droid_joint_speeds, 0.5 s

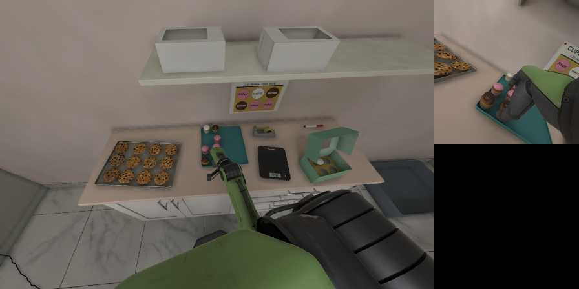R joints -9 -2 110 -44 7, 498 -134 106, 35 11 -93, 93 -12 33, 35, tips 15 12 124, 16 81 126, 6 43 74, -10 40 66. Torso joints 920. Base. Camera 119 -24 767, 56 -20 -80, -34 -94 0

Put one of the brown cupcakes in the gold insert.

[0.15, -0.12, -0.14, -0.11, -0.22, 0.63, 0.000, 0.000, 0.000, 0.000, 0.000, 0.000, 0.000, 0.000, 0.000, 0.000, 0.000, 0.000, 0.000, 0.000, 0.000, 0.000]
